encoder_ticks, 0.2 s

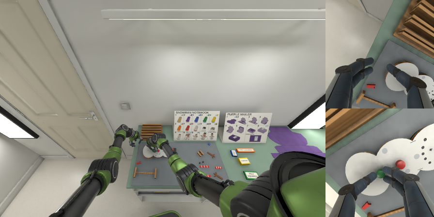R joints -15 22 56 32 -49 126, 609 -35 911, 0 0 -100, -59 -81 0, 12, tips 0 -15 145, 12 14 147, -12 14 147. L joints -5 39 34 42 -67 90, 673 96 948, 0 0 -100, 17 -98 0, 28, tips 0 23 145, 12 -22 147, -12 -22 146. Torso joints 838. Base. Camera 117 -18 1849, 72 -16 -68, -21 -98 0
1878,2298,2682,2413,1487,3478,12,0,-15,145,12,14,147,-12,14,147,1985,2487,2439,2530,1286,3075,28,0,23,145,12,-22,147,-12,-22,146,838,0,0,2048

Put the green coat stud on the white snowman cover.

1878,2301,2669,2418,1496,3471,0,0,-13,144,12,11,146,-12,11,146,1985,2487,2439,2530,1287,3075,28,0,23,145,12,-21,147,-12,-22,147,838,0,0,2048
